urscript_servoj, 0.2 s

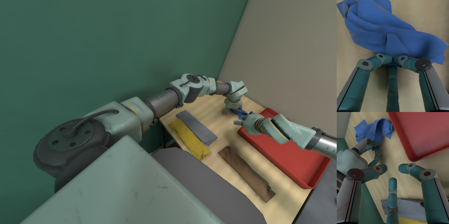R joints 87 28 -105 107 -154 64 72, 591 -37 100, 57 30 -77, -80 -3 -60, 25, tips 0 -21 147, 18 11 147, -18 10 147. L joints 80 4 -102 42 -116 57 -47, 735 40 23, 44 -13 -89, 17 -96 22, 6, tips 0 11 147, 9 -5 147, -9 -5 147. Torso joints 361. Base. Camera 87 48 591, 49 41 -77, 64 -77 0
servoj([1.5144, 0.4950, -1.8319, 1.8674, -2.6926, 1.1243, 1.2630]) # right
rq_move(209) # right
set_thumb([0.000, -0.021, 0.147]) # right
set_index([0.018, 0.011, 0.147]) # right
set_middle([-0.018, 0.010, 0.147]) # right
servoj([1.3877, 0.0727, -1.7764, 0.7330, -2.0323, 1.0010, -0.8247]) # left
rq_move(245) # left
set_thumb([0.000, 0.011, 0.147]) # left
set_index([0.009, -0.005, 0.147]) # left
set_middle([-0.009, -0.005, 0.147]) # left
set_torso([0.361])
set_base([0.000, 0.000, 0.0000])

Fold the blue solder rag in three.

servoj([1.3895, 0.0838, -1.7818, 0.7626, -2.0433, 1.0010, -0.8005]) # left
rq_move(255) # left
set_thumb([0.000, 0.006, 0.147]) # left
set_index([0.005, -0.002, 0.147]) # left
set_middle([-0.006, -0.003, 0.147]) # left
